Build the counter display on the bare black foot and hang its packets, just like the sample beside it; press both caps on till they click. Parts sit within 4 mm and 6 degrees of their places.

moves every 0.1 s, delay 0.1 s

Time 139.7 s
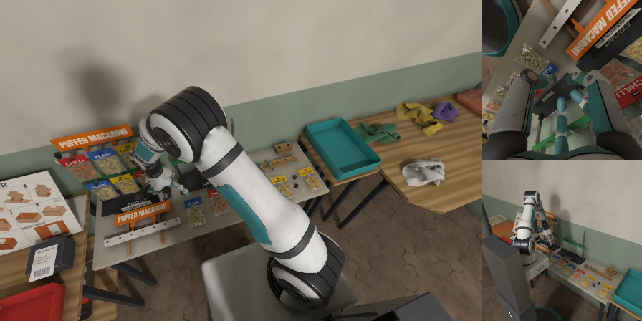C553 R418700357498600508477492597035t500474646i525492647m514520647r486520646l411471645e478564312

R468520467498475499500
R469520467497475499500
R469519468497475499500
R469519468498475499500
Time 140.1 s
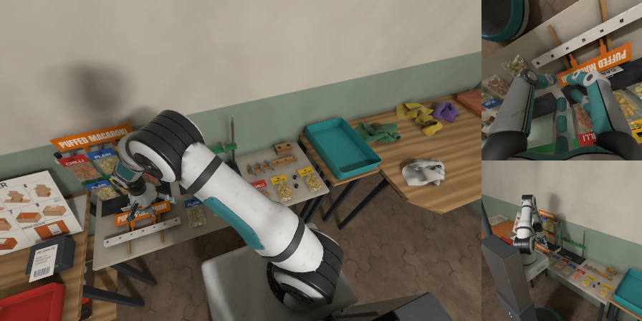C553 R406708344498600504446495584035t500474646i525492647m514520647r486520646l411471645e471570309

R471517470498477499500
R475516474498480499500
R481517481498485499500
R487519488499489500500
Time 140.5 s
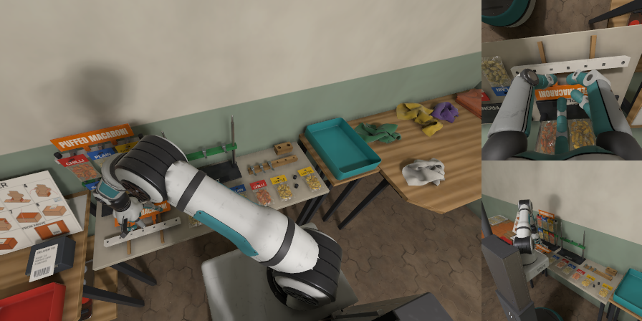C553 R394717332500600501421499562035t500474646i525492647m514520647r486520646l411471645e462581304

R494518495
R498514499500498501500
R500506500
hold
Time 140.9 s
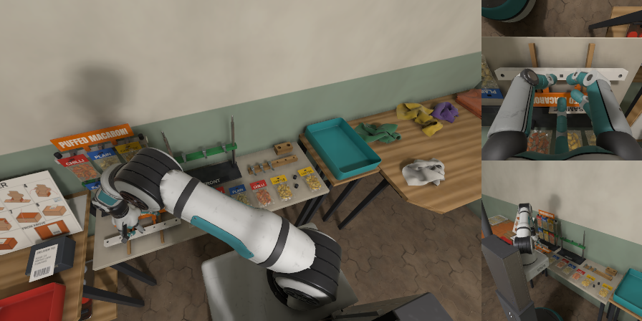C553 R391724330500600500417500555035t500474646i525492647m514520647r486520646l411471645e459588303

hold
hold
R501499500t500496500i504498500m508511500l492497495
Rm511515501l482494487
Rm517524505l481494486
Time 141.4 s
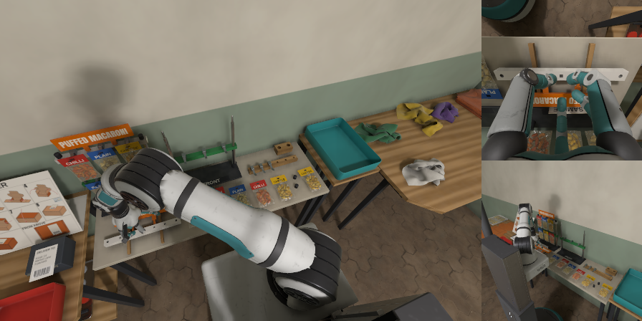C553 R391724330500600500417499556043t500471647i527491647m520527647r486520646l404469641e459589304

Rm517524503l484495488
Ri501500500m517524500
Rm518524497
Rm518524494
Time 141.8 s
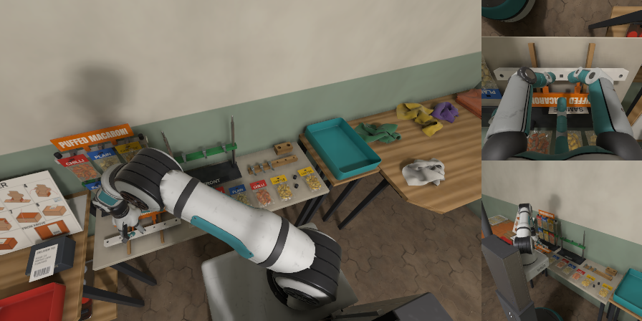C553 R391724330500600500417499556064t500470647i529490647m537552650r486520646l389464630e459589304

Rm517524491
Rm517523488
Rm516522486
Rm512516488
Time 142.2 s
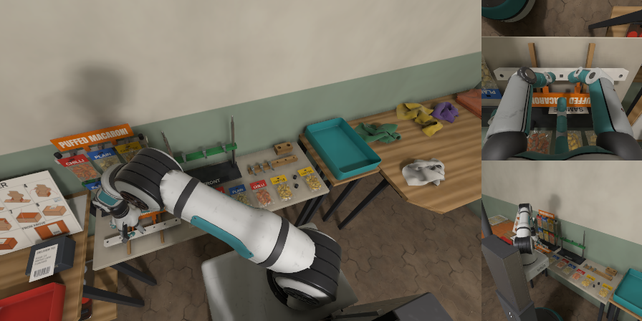C553 R391724330500600500417499556090t500470646i529490647m561584638r486520646l389464630e459589304

Rm508511491
R501500500
R501509501
R501520503
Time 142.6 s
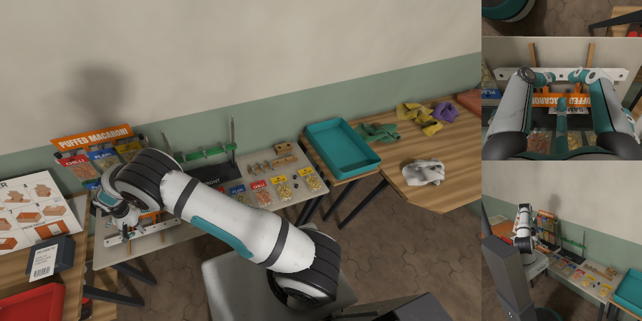C553 R391726331500600500417500556099t500470646i529490647m569594630r486520646l389464630e458590304

R500528504
R499530504500500500500
R500526503
R501519501
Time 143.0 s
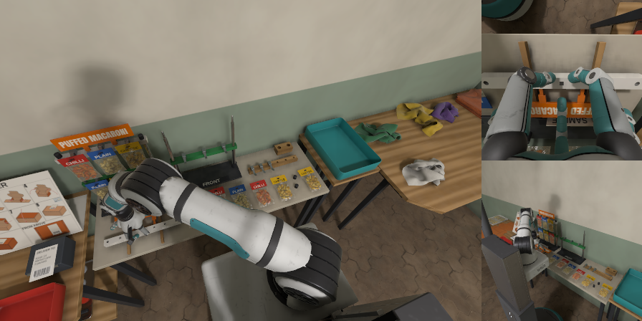C553 R390738332500600500417500556099t500470646i529490647m569595630r486520646l389464630e456602306

R501513500
R501510499
R502505499
hold
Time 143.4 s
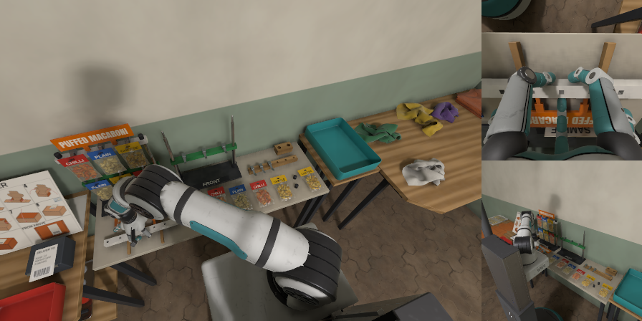C553 R390743332500600500417500556099t500470646i529490647m569595630r486520646l389464630e455606306

R501498500
hold
Rr506491500
Rr508489499
Rr508488498
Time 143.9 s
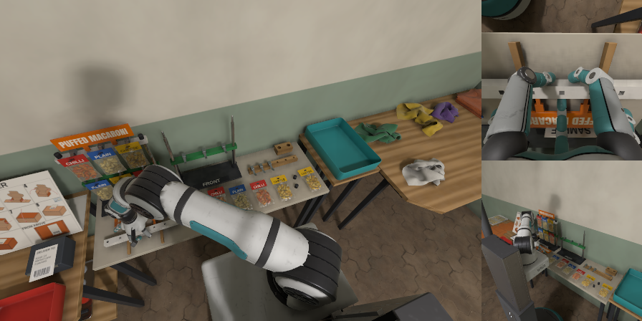C553 R390743332500600500417500556095t500470646i529490647m569595630r489515647l389464630e455606306

Rr510486494
Rr510486493
Ri499501500r511485492
Rt500503499i498503499r510486491
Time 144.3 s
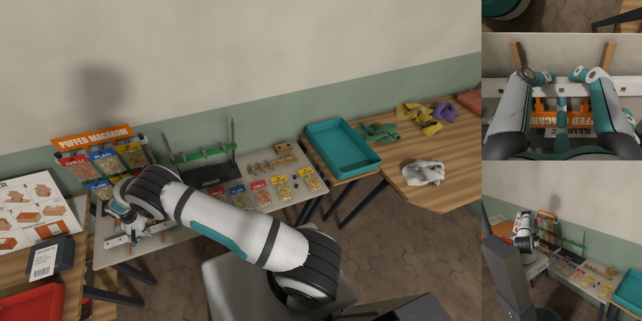C553 R390743332500600500417500556091t500468647i530488647m569595630r494509647l389464630e455606306

Rt500505499i496506498
Rt500507498i495509497
Rt500509498i493512496r509487491
hold
hold
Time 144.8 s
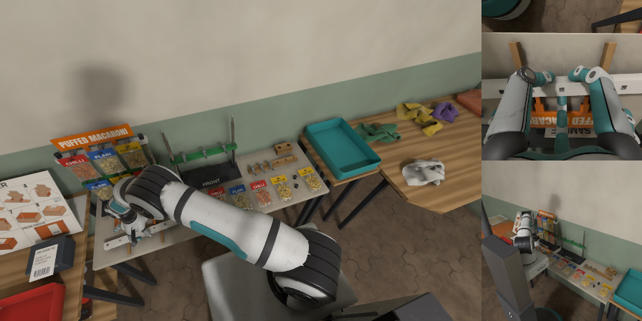C553 R390743332500600500417500556090t500469647i531489647m569595630r494509647l389464630e455606306

hold
R501487500
R503474501
R509463506
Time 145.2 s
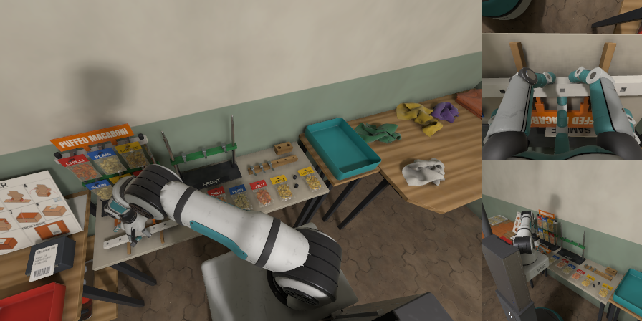C553 R391742332500600500417500555091t500470647i530491647m569595630r493510648l389464630e456604306

R517459512
R523459518501500500500
R527461521
R529462523501500500500
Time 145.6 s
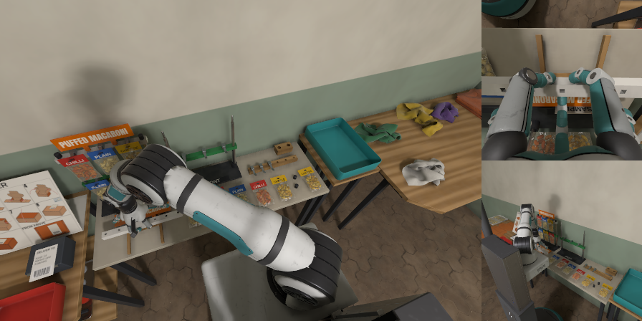C553 R396725337499600501417499556091t500470647i530492647m569595630r493511649l389464630e461588308

R529462524
R530462523
R530462523501500500500
R529462524
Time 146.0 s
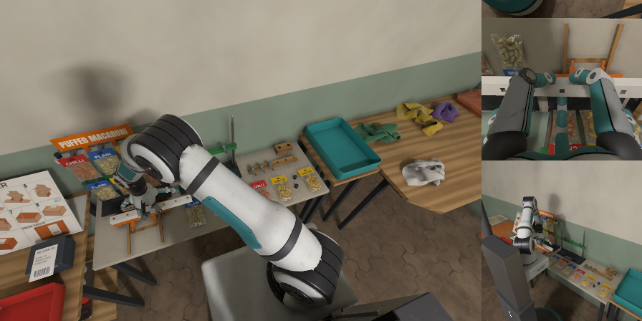C553 R410707349499600502417498556091t500470647i530492647m569595630r493511649l389464630e473569312

R528462525501500500500
R528462526
R527463527501500500500
R526464528
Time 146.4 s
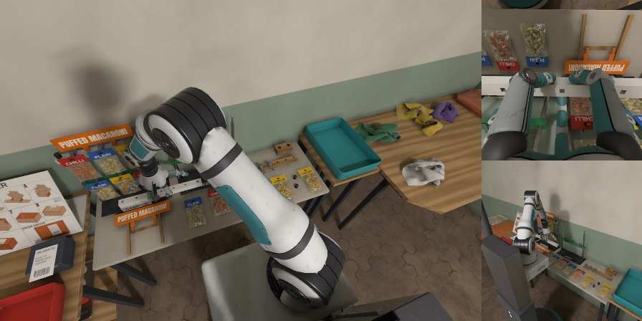C553 R421693359498600503417497555091t500470647i530492647m569595630r493511649l389464630e482561313

R525464530
R523465532501500500500
R522465533
R522466533501500500500
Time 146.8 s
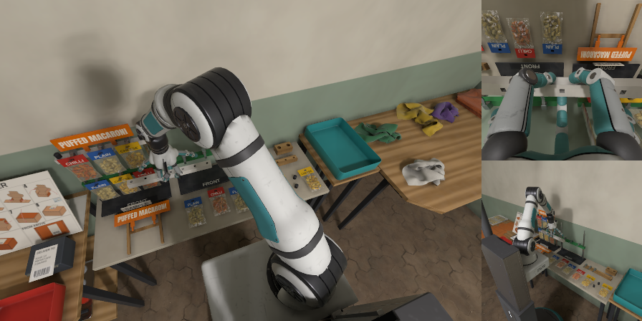C553 R432676375498600504417496555091t500470647i530492647m569595630r493511649l389464630e494553315

R522466534
R522466534501500500500
R522466535502500500500
R522465534
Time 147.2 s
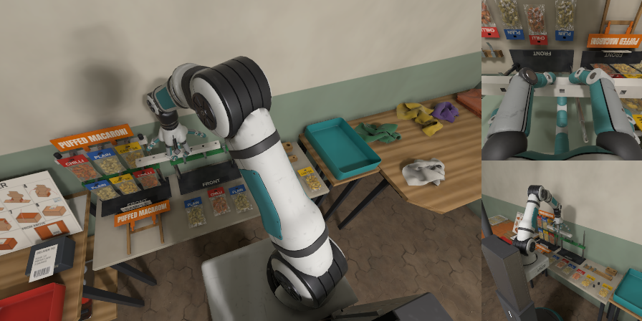C553 R440664388497600505417495555091t500470647i530492647m569595630r493511649l389464630e499551317

R522465534
R521467534501501500500
R520472533
R517484530501500500500
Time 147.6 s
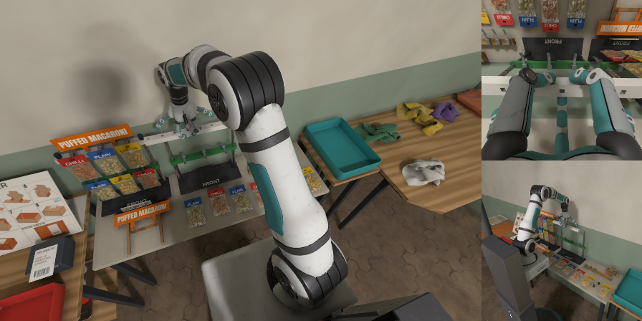C553 R449648405497600507417494556091t500470647i530492647m569595630r493511649l389464630e505551321

R514496526
R510503520
R507504513
R504502506
